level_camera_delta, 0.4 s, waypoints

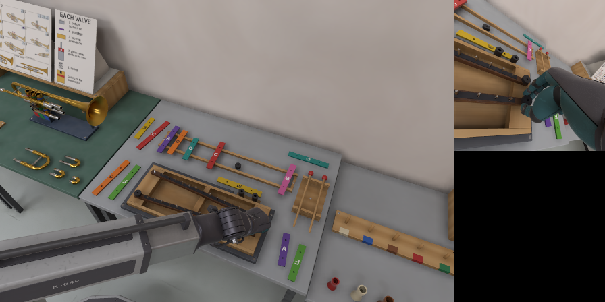R 82 933 462, 0 100 -1, 73 1 68, 16, tips 15 33 122, 24 64 123, 6 65 122, -8 29 64, -17 31 56. Base. Camera 1000, 0 76 65, 100 -1 0

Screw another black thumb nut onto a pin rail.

R499500502500583499485t503517494i498492498m500491497r500500499l501500501 B500500500
